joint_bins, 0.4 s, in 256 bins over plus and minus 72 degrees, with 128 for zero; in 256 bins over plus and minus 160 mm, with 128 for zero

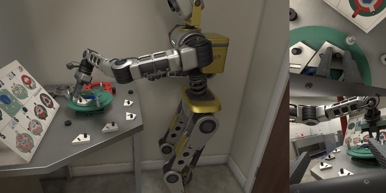R joints -46 -3 13 135 -66 64 -101, 256 -111 138, 60 76 25, 78 -63 5, 110. L joints 76 1 -78 59 -137 89 85, 607 32 86, 43 24 -87, 49 -87 0, 21. Torso joints 440. Base. Camera 281 953 514, -3 -90 -44, -100 3 -1

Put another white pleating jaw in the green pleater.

128 128 128 128 128 128 128 255 131 142 131 150 132 135 125 48 128 128 128 128
